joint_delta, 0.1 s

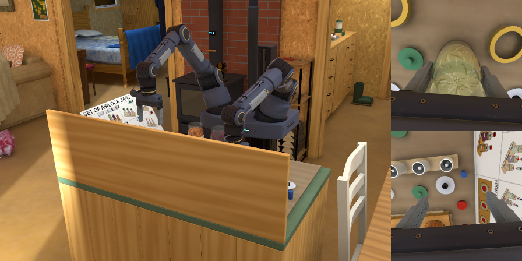R joints -12 42 -13 69 -12 70 6, 578 -213 205, 0 0 -100, 0 -100 0, 94. L joints 7 61 13 53 -34 70 13, 642 226 87, 0 0 -100, 0 -100 0, 75. Torso joints 589. Base. Camera 1903 857 783, -79 -50 -35, -52 85 -3

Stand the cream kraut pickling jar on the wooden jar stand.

R500499500503500498500500 L497443524545492523521490 T501 B500500500
